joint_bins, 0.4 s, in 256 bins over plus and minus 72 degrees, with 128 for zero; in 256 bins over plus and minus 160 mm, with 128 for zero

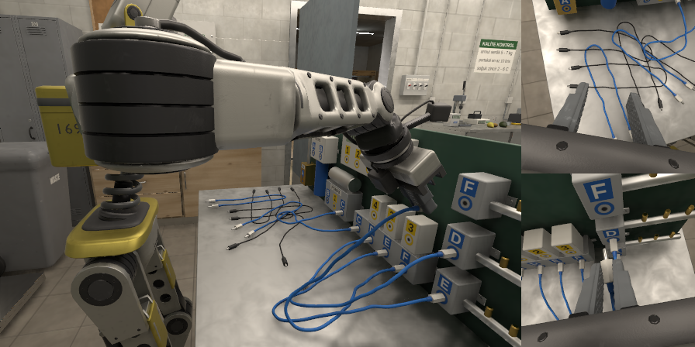R joints 97 71 -98 105 -112 52 38, 552 -342 271, 66 6 -75, 8 -100 0, 12. L joints 98 115 -89 128 -80 64 -12, 337 406 286, 53 -24 -81, -41 -91 0, 46. Torso joints 472. Base. Camera 197 -696 445, 20 94 -29, 98 -21 1

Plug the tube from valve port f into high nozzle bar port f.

126 117 130 114 127 129 131 0 128 128 128 128 128 128 128 107 128 128 128 128
